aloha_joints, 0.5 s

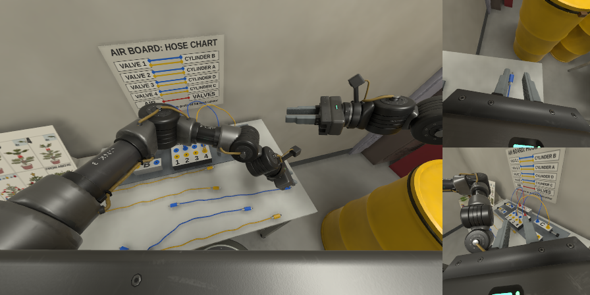R joints 83 74 -86 127 -17 16 82, 478 -204 344, 33 90 -28, 94 -34 -1, 28. L joints 76 -10 -100 93 -36 -26 95, 388 -263 116, 11 -70 -71, -99 -15 0, 28. Torso joints 780. Base. Head 0 53. Camera 125 -1 648, 61 0 -80, 0 -100 0
[1.322, -0.177, -1.751, 1.625, -0.636, -0.450, 1.665, 0.25, 1.446, 1.297, -1.493, 2.221, -0.301, 0.273, 1.436, 0.25, 0.780, 0.000, 0.000, 0.000, 0.002, 0.919]

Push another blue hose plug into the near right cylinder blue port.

[1.277, -0.191, -1.776, 1.571, -0.592, -0.451, 1.609, 0.25, 1.445, 1.299, -1.491, 2.220, -0.300, 0.276, 1.437, 0.25, 0.780, 0.000, 0.000, 0.000, 0.002, 0.919]
